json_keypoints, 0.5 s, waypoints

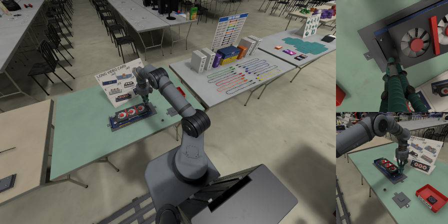R 664 2 55, 0 1 -100, -34 94 1, 11. Base. Camera 2 135 799, 53 -28 -80, -46 -89 0
{"arm": {"points": [664.2, 1.1, 174.6, 669.4, -12.7, 54.5, 659.0, 16.3, 54.7]}, "base": [0.0, 0.0, 0.000]}

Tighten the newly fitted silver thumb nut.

{"arm": {"points": [665.0, 1.7, 177.1, 671.9, -12.3, 57.1, 657.5, 14.9, 57.0]}}
